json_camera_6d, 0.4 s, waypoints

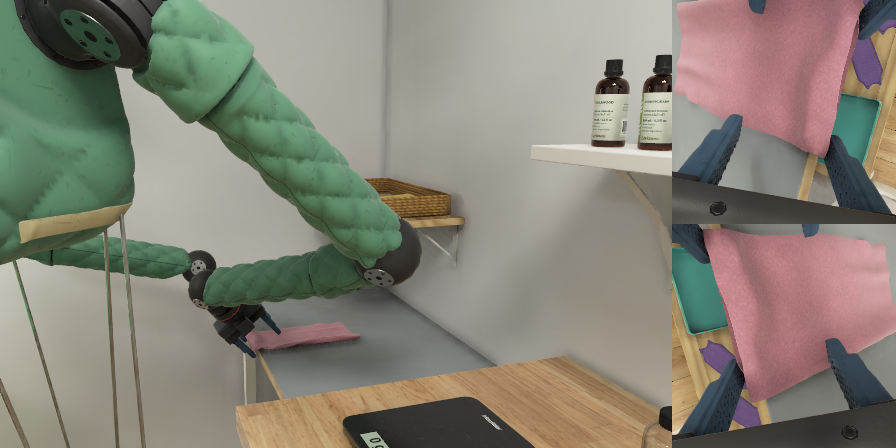R -174 281 1439, 51 66 55, 73 -68 12, 70. L -207 263 1535, 67 74 10, -73 68 -12, 70. Base. Camera 1360, 0 -98 -18
{"right": {"position": [-0.174, 0.281, 1.439], "rotation": [-0.454, -0.339, 0.824, 0.727, -0.675, 0.123], "gripper": 0.070}, "left": {"position": [-0.207, 0.263, 1.535], "rotation": [0.158, -0.005, -0.987, -0.726, 0.677, -0.120], "gripper": 0.070}, "base": [0.000, 0.000, 0.000]}

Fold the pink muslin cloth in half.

{"right": {"position": [-0.174, 0.267, 1.437], "rotation": [-0.454, -0.339, 0.824, 0.727, -0.676, 0.123], "gripper": 0.070}, "left": {"position": [-0.206, 0.249, 1.533], "rotation": [0.158, -0.005, -0.987, -0.726, 0.677, -0.120], "gripper": 0.070}, "base": [0.000, 0.000, 0.000]}
